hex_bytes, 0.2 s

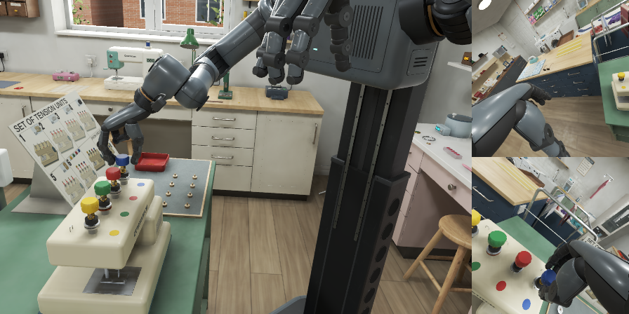R -241 345 754, 0 100 0, -100 0 -1, 34, tips 17 20 123, 26 70 125, 6 70 125, -13 42 58. L 83 55 393, 0 100 0, 78 0 62, 96, tips 17 13 122, 29 -106 123, 6 -107 125, -18 -107 121. Camera 597, 2 40 92, 100 -6 0

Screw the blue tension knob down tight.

8097F87FE7F47FE2D09EB80080C8007FE7F37FF8008008008017F88278087FC804800800800000800800800800800800800800800800800800
